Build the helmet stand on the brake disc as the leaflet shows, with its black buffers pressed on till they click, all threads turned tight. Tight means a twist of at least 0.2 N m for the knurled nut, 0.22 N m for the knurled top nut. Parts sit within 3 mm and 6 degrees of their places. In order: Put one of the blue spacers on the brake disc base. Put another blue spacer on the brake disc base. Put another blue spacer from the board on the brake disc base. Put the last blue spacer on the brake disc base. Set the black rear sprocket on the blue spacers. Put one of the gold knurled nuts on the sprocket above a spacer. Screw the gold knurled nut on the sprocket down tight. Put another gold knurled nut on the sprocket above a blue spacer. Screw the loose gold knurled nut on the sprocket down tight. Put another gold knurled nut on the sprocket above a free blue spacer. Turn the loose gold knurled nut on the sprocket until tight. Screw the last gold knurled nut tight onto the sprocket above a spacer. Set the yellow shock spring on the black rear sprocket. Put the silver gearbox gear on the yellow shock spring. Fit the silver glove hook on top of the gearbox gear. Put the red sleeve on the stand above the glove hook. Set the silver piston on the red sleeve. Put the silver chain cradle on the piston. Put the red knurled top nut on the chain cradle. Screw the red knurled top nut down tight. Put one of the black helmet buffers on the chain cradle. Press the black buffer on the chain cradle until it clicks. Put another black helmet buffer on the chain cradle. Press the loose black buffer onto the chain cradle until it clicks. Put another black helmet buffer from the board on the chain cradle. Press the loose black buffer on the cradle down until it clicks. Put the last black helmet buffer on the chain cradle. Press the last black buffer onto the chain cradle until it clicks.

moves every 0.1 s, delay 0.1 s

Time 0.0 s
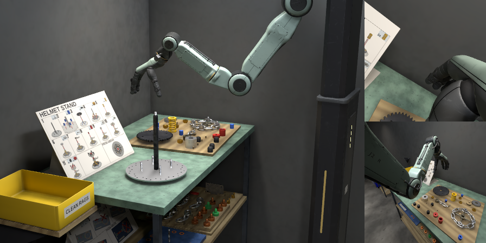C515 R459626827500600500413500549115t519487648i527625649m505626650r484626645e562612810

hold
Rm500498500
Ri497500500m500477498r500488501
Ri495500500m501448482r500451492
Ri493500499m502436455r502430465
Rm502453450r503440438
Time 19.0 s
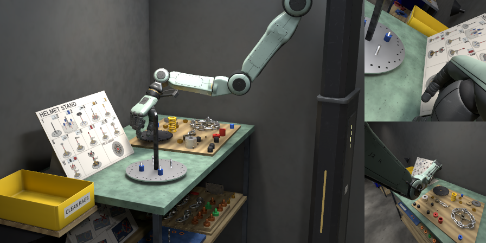C515 R459665799497600495432495427016t519531648i520581650m508552589r487548579e562612812

R506501552501509500500
R505502552501509500500
R505502552501509500500
R505502552500509500500
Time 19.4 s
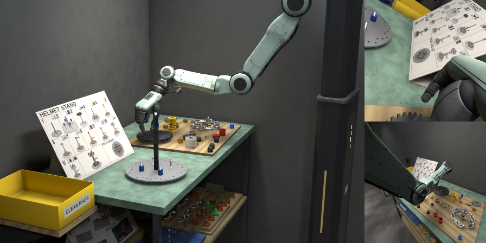C515 R461666822496600497422495437016t519531648i520581650m508552589r487548579e565613820

R504502552500510500500
R504502552501510500500
R504501552501509500500
R505501552501509500500
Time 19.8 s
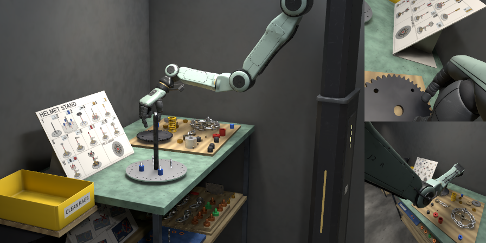C515 R463667845496600497414495449016t519531648i520581650m508552589r487548579e567612828

R505501552501509500500
R506502552500509500500
R506501552500510500500
R507503551501510500500
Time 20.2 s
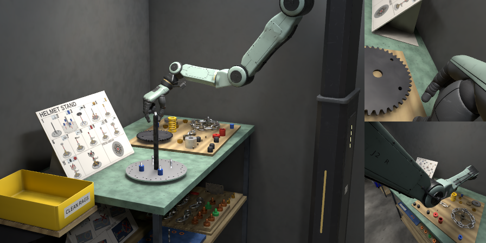C515 R466668868495600497408494462016t519531648i520581650m508552589r487548579e566609837

R506506546501508500500
R505511535501506500500
R503512521501504500500
R501507509
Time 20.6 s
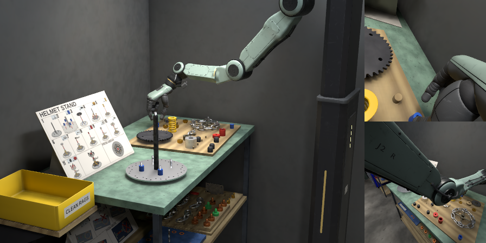C515 R468671886495600498404495473016t519531648i520581650m508552589r487548579e565604846

hold
hold
hold
R500507500
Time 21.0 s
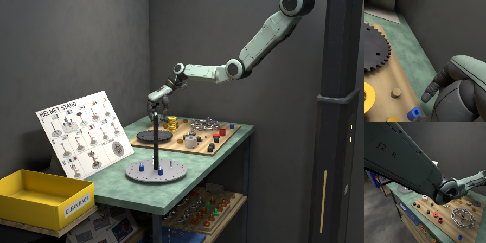C515 R468672887495600499404495473016t519531648i520581650m508552589r487548579e565603848

R500514500t501501500i500497500
R500515500t500504500i500494500
R500512500
R500507500t500504500i501494500
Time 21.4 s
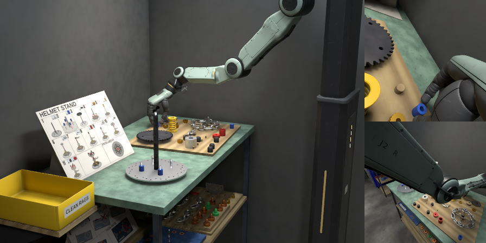C515 R468677887495600499404495473012t519534648i520577650m508552589r487548579e564602848

Rt500503500
Rt500503500i500497500
Rt500504500
R500498499t501503499i501494498
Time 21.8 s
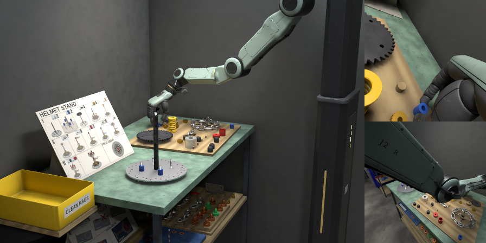C515 R468678887495600499404495473007t519537649i521573651m508552589r487548579e563601849

R500486497t501507498i502489497m500500497r500501497
R499475493t501511496i502486495m500499496r500500496
R498475477i502488496
R497482460t502513497m500500496r500500497
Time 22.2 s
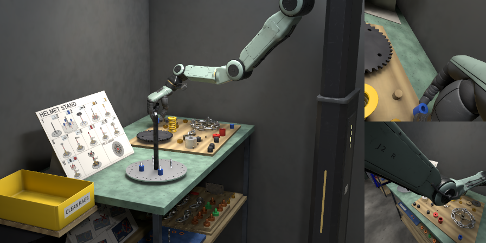C515 R468671885495600499404495473005t519537648i521570650m508552586r487549576e565604846

R496488450m500500496r500500497
R496492446m500500496r500500497
R498496445m500500496r500501497
R499497446m500500496r500501497
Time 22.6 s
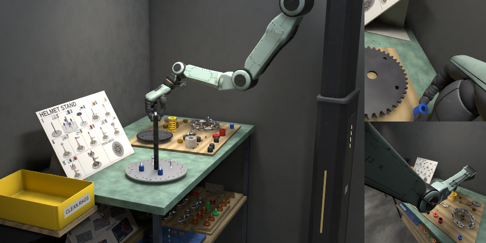C515 R466666863495600499404495473005t518537648i522570650m508552582r487549573e570612834

R500497446
R500496446m500501497r500501497
R500497446
R501497446
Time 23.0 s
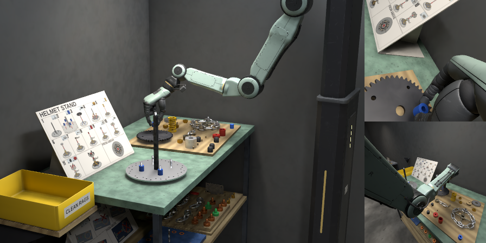C515 R466665839495600499404495473005t518537648i522570650m509553577r487550569e576618822

R502497446t504513497m500501499r500501499
R502498446
R502499446
R502498447
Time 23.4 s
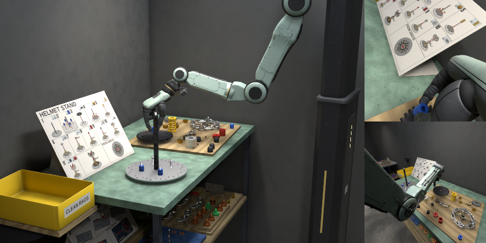C515 R467664815495600499404495473006t519538648i522570650m509554576r487551568e580622813

R503498446
R502498446499500500500
R502498447
R503498447
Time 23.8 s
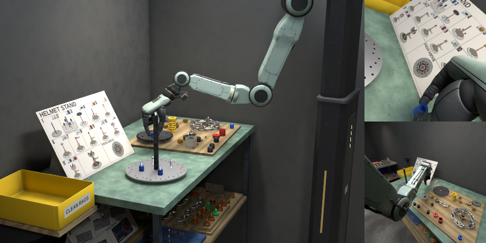C515 R468663791495600499404495473006t519538649i522570650m509554576r487551568e583623805

R503498446
R502497446
R502496446
R502498448
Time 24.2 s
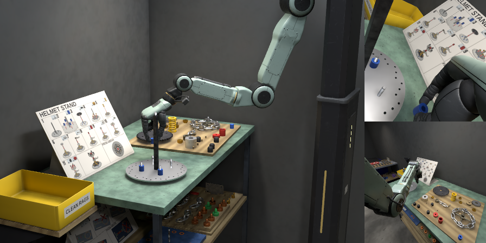C515 R469662768495600499404495473006t519538649i522570650m509554576r487551568e583623798

R502505457
R502510470
R501509485
R500503496
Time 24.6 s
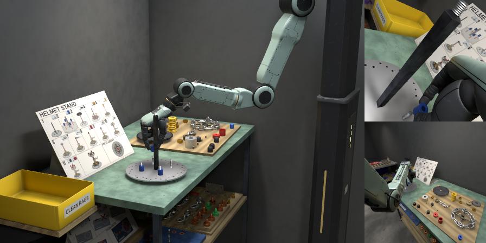C515 R470664751495600499404495473006t519538649i522570650m509554576r487551568e581622792

R500500500
hold
Rt505513496i501490497
R500505500
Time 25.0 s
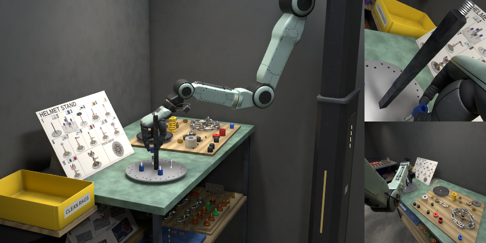C515 R470665750495600498404495473006t519538649i522570650m509554576r487551568e581621792

R500511500
R500515500
R500517500t501509497i501491497
R500521500t500503499i500496499
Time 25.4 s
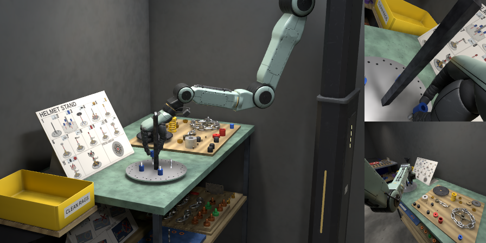C515 R470670750495600498404495473005t521538648i521571650m509554576r487551568e581622792

R500522500t499500500i500501500
R500514500t501500500
R501505500500500500500t501500500i500501500
Rt501499500i500501500
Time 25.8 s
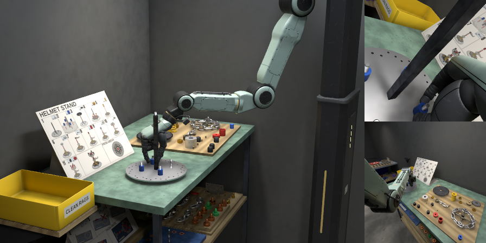C515 R470677750495600498404495473008t521537648i521573650m509554576r487551568e582622792

Rt500497500i500502500
Rt499494500i499508499m500500502r500499503
Ri499507500m500500505r500499506
Rt499498500m500499505r500499506
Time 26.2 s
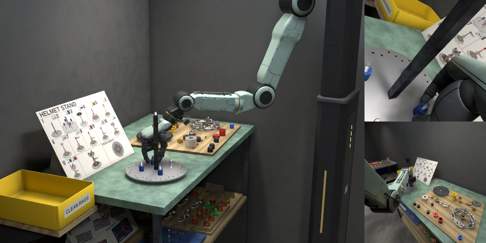C515 R470677750495600498404495473014t521533648i521578650m509554577r487551569e582622792

R501493504m499499508r500499507
R504481511500501500500m499500505r500499506
R510475522m499501505r500499505
R516478535499502500500m500500503
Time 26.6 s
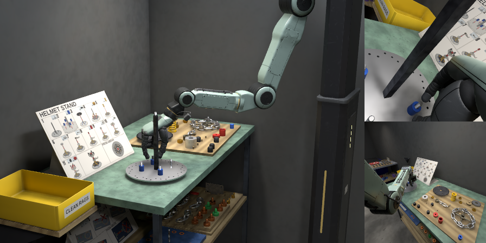C515 R471672753495600498404495474016t520532648i520581650m508553585r487549578e583622793

R521485543499503500500m500500503
R524491546499503499500m500500502
R526494546499502499500m500500502
R527495546499502499500
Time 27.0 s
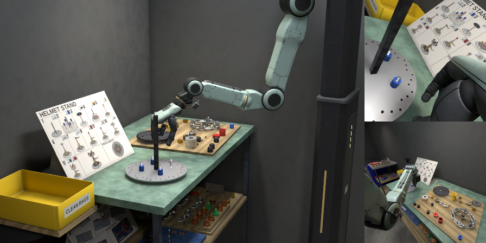C515 R481666772495600497403494478016t520532648i520581650m508553588r487549580e594626799

R529496545500502499500
R531497544500502499500
R532498544500502499500
R532498543500503499500
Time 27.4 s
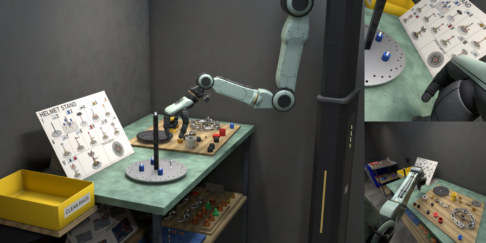C515 R494664791495600496402494481016t520532648i520581650m508553589r487549580e607628804

R533499542
R533499543500502499500
R533499543500502499500
R533500543500503499500
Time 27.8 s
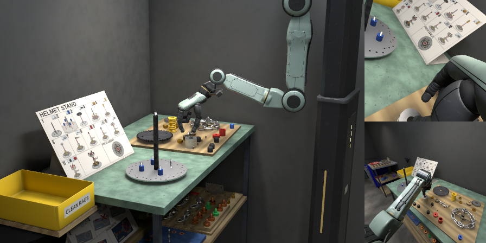C515 R508663810495600495401495484016t520532648i520581650m508553589r487549580e620629804

R532502543500503499500
R532502543500502499500
R532502543500502499500
R532503543499503499500
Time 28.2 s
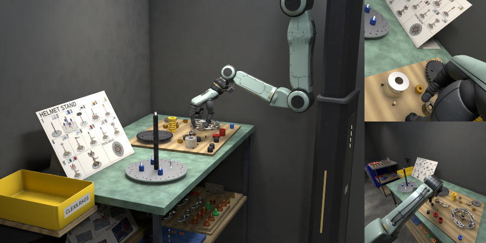C515 R522663828495600494401494487016t520532648i520581650m508553589r487549580e626628800

R532504544499503499500
R531504545500503500500
R531504545500503500500
R531504544500503499500
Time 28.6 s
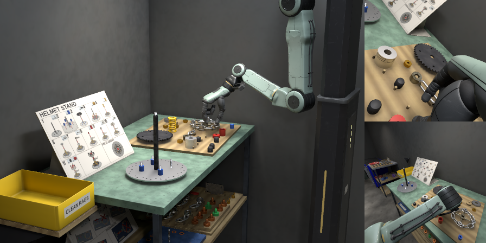C515 R536664847494600493401493492016t520532648i520581650m508553589r487549580e625628796

R531504544500503499500
R532504544499503499500
R533505544499503498500
R533507543500503498500
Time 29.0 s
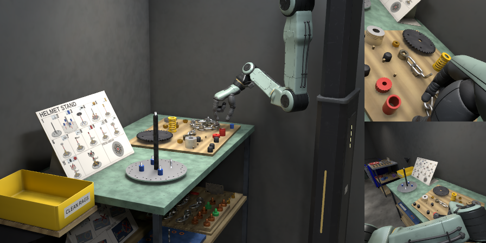C515 R550666866493599491400493496016t520532648i520581650m508553589r487549580e620629800

R528510537
R521515528500502498500
R513514517
R505507507
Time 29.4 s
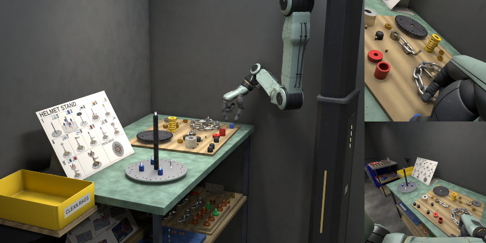C515 R561671880495599491400495499016t520532648i520581650m508553589r487549580e616629808

hold
R500500500
hold
R500504500
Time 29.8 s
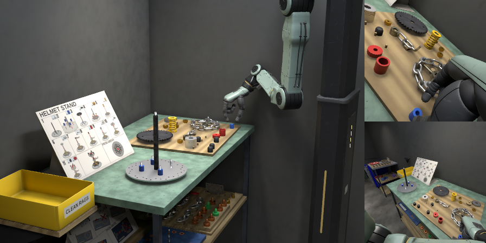C515 R562672881495599491400495499016t520532648i520581650m508553589r487549580e616629809

R500511501
R500515501t499502500i500496500
R500514500t499504500i500494500
R500510500i501494500
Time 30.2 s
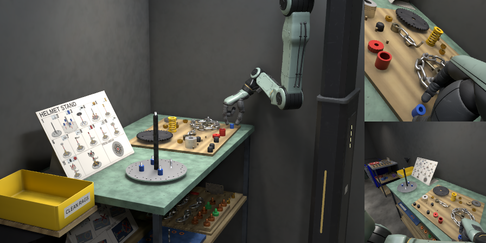C515 R562677881496599491400495499014t520533648i520579650m508553589r487549580e616629809

Rt500504500i501494500
Rt500503500
Rt500503501
Rt500503500
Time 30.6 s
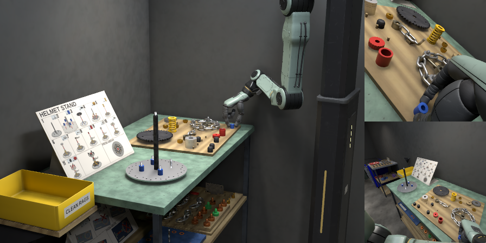C515 R562679881495600491400495499007t519537648i521573651m508553589r487549580e616629809

R500493499t500502499i500496499
R499479497t501506498i501491497m500500498r500500498
R491473488t501509497i502487496m500500496r500500496
R480477473499500499500t501511497
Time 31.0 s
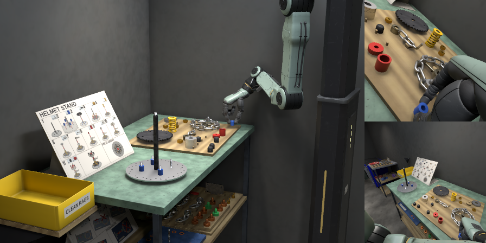C515 R561673880495600492400495500005t519538648i521571650m508553588r487549579e616629808

R473484461498500498500t501512497m500500496r500500497
R470489457498501497500i501489497m500500496r500500497
R469492457498501498500m500500496r500500497
R470494457498500499500i502488496m500500496r500500497
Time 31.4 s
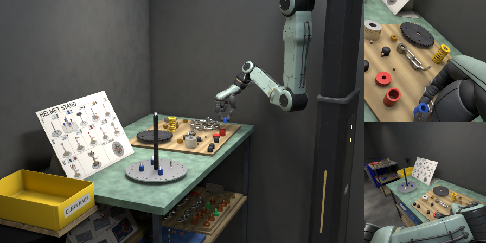C515 R549666863499599490400500500005t519538648i521571650m508553583r487549574e619629801

R470495456t502510497i502489496m500500496r500501497
R470495456499501500500t501509497i501491497r500501497
R471495456499501500500t501508498i501493498m500500497r500501497
R472496456498501500500t501511497i501491497m500501497r500501497
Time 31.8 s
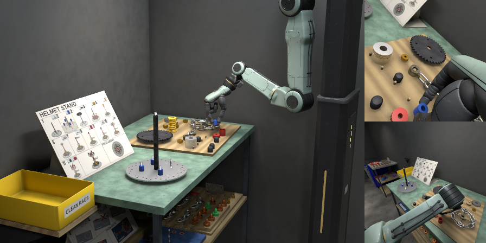C515 R536664844501599488400502501005t519538648i521570650m508553579r487550570e624628797

R473496457t502512497i502489497
R474497457499501501500t502513496i502488496r500502499
R474498456500502501500
R475498455500502502500t502512497i502489496
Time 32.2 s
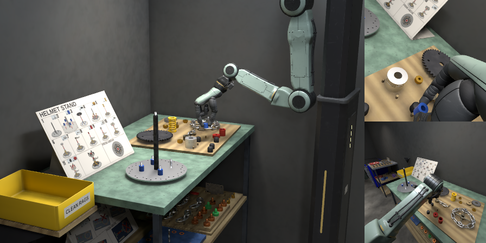C515 R525662825502599488400502503005t519538648i522570650m508554576r487552568e628628798

R476498454499502502500
R477499454499502502500
R477500454500503502500
R479500454500503501500
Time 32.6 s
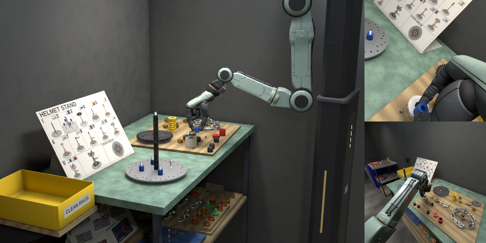C515 R514661805500599488400500506005t519538648i522570650m508554576r487552568e627628802

R480500453500503501500
R480501451500503502500
R480501450500503502500
R481500450500503502500
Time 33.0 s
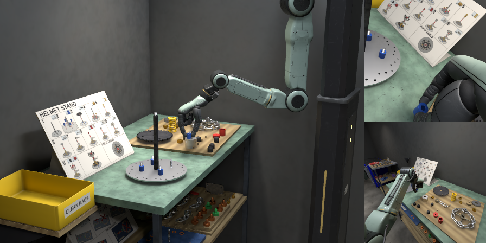C515 R505662784498599489401499511005t519538648i522570650m508554576r487552568e620629805

R481499450500503502500
R481499450500502501500
R481499450500501501500
R481499450501501501500
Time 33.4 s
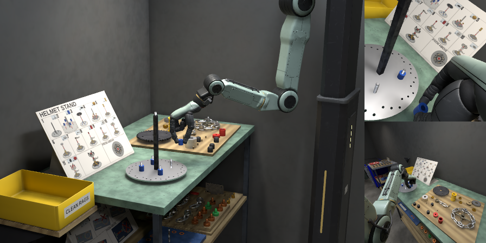C515 R497661762495599490401497515005t519538648i522570650m508554576r487552568e608628801

R481501452
R485506461500501500500
R489511473
R494508487
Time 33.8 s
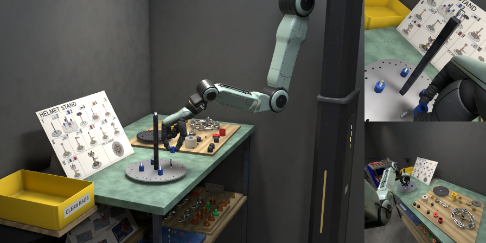C515 R489663743495600492401496517005t519538648i522570650m508554576r487552568e596626791

hold
Rt502513497
hold
hold
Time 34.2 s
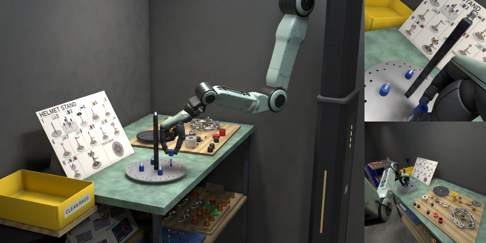C515 R489665741495599491401496517005t519538648i522570650m508554576r487552568e594625790

hold
R500506500t503510497i501490497
R500512500
R501516500t502509497i501491497
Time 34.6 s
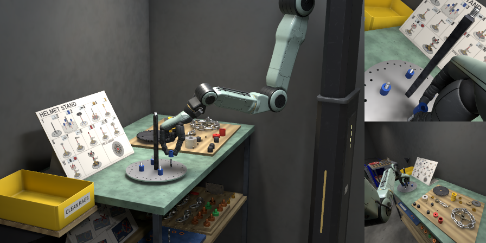C515 R489667741495599491401496517005t520538649i522571650m508554576r487552568e594625790

R500517500t501507498i501493498
R500521500t500502500i500498500
R500521500t499500500i500501500
R501514500t500499500
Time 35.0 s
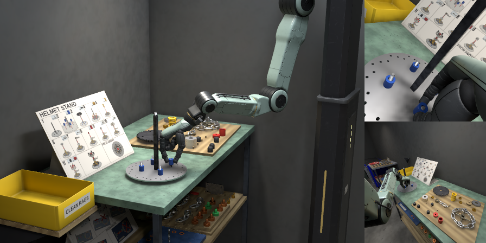C515 R489675741495600491401496517006t520538649i521572651m508554576r487552568e595625790

hold
Rt500499500i500501500
Rt500497500i500503500
Rt500494500i499508499m500499503r500498503
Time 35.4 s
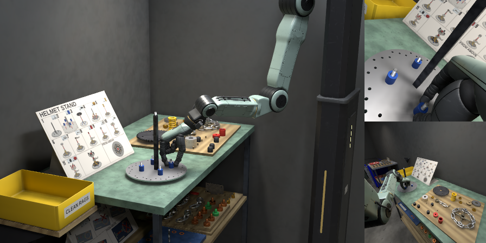C515 R489677741495599491401496517008t520536649i521573650m508554576r487552568e595626790

Ri499507500m500498505r500497507
Rt500498500i499505500m500499509r500497508
Rm500501506r500499507
R500494503m500500504r500499505
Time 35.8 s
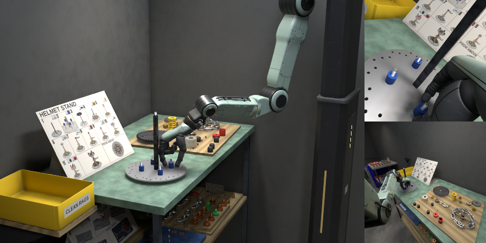C515 R489677741495599491401496517016t520531649i521581650m508552583r487549575e595626791

R500485506m500500503
R498482514500500499500m500500503r500500502
R497485525501501498500m500500503
R496490529501501498500m500500503
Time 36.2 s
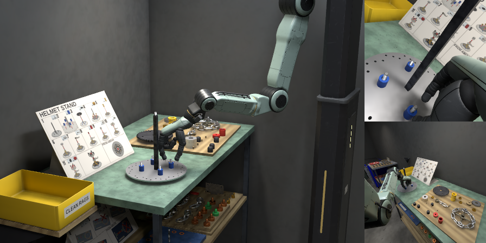C515 R488671745495600491401497517016t520532649i521581650m508553587r487548579e596626792

R496495526500501498500
R497498517
hold
R500500501501500500500
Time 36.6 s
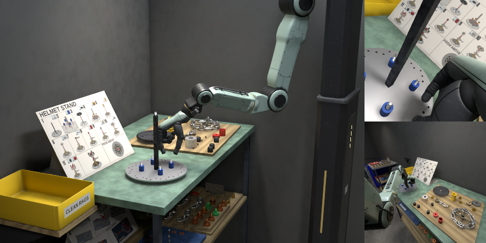C515 R487669755498600491402499518016t520532649i521581650m508552589r487549580e596626794

hold
hold
Rt499498501i500503501m500500502
Rt499488502i500514502m499502515
Rt499472502i503527502m498514540
